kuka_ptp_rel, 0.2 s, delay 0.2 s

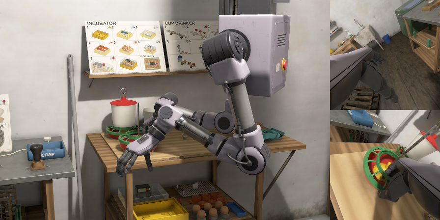R joints 15 -2 87 -10 -69 15, 564 -280 72, -4 1 -100, 97 -24 -4, 32, tips 15 23 124, 23 72 125, 5 68 124, -12 43 56, -28 40 51. L joints -21 -7 139 147 83 -138, 350 226 125, 12 1 -99, -62 -78 -8, 96, tips 15 12 123, 26 -105 124, 5 -106 125, -16 -106 122, -40 -102 103. Torso joints 547. Base. Camera -378 1418 641, 44 -87 -21, -89 -45 0

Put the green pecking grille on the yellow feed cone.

R: PTP_REL {A1 -0.14, A2 0.01, A3 -1.05, A4 -0.07, A5 1.17, A6 0.23}
R: GRIP(17.5)
